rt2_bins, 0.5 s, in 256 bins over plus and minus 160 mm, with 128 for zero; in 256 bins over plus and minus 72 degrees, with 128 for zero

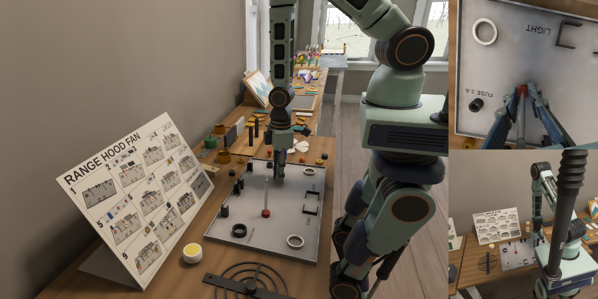R 327 65 31, 0 -1 -100, -45 89 -1, 21. Base. Camera 175 883 535, 35 -83 -44, -93 -37 -5

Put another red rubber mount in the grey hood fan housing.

0 129 128 128 128 128 128 193 128 128 128
